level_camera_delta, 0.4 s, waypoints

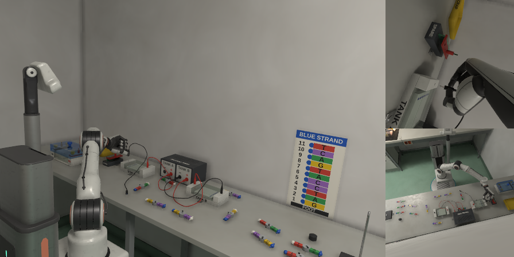R -380 612 1931, 85 44 29, -32 0 95, 0, tips 25 53 154, 26 80 156, 9 64 89, -14 61 79, -31 60 72. Base. Camera 720, 1 21 98, 100 -7 0

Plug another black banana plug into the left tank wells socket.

R500504500500500501501t501511495i502489495m500500500r500500500l501499501 B500499500
